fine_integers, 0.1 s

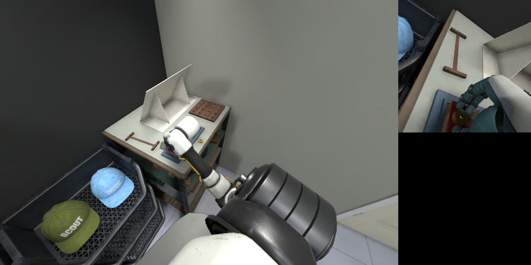R 439 -280 66, 0 -1 -100, 100 4 0, 22, tips 15 28 124, 25 65 126, 6 65 125, -9 41 57, -22 40 52. Base. Head -46 45. Camera 62 -70 603, 48 -50 -72, -72 -70 1
43938,-28000,6596,21768,22553,-93,2176,1496,2841,12431,2499,6544,12597,583,6489,12492,-915,4068,5740,-2171,4046,5232,0,0,0,-7995,7793

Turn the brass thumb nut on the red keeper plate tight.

43938,-28039,6560,16499,26660,-46,2563,1398,2674,12425,2499,6730,12607,583,6589,12492,-907,4075,5728,-2088,4058,5196,-2,-5,2,-7987,7794
